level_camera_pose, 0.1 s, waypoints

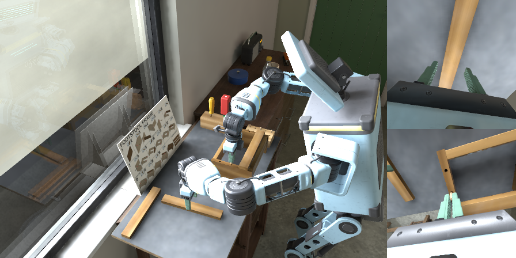R 135 1081 1133, 0 100 0, 44 0 90, 6. L -50 1178 977, 1 100 -1, -36 0 -93, 64. Base. Camera 2078, -2 62 78, 100 4 0
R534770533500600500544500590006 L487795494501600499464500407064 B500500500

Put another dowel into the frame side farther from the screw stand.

R534771534500600499544501590000 L487794494501600500464500407064
